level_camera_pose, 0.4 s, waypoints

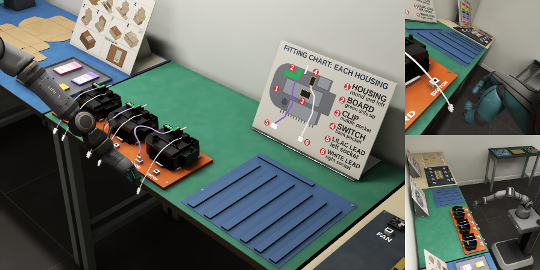R -211 1040 1368, 24 94 23, 69 0 -72, 12, tips 14 23 91, 14 56 91, 6 37 62. Base. Camera 1079, -1 55 84, 100 1 0
R447760592524594523569500428012t500500500i500500500m500500500 B500500500

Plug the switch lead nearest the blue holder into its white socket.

R448765594509599505570497428012
